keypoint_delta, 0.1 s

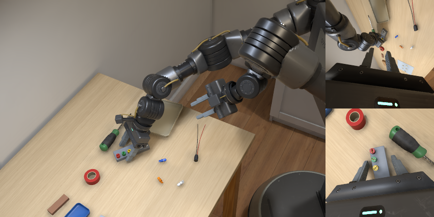R -232 1154 851, -52 83 -22, -39 0 92, 64. L 34 942 841, -74 65 16, 34 57 -75, 34. Camera 1172, -6 74 67, 100 8 0

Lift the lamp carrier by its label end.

R500500500487500531513500469 L500500500
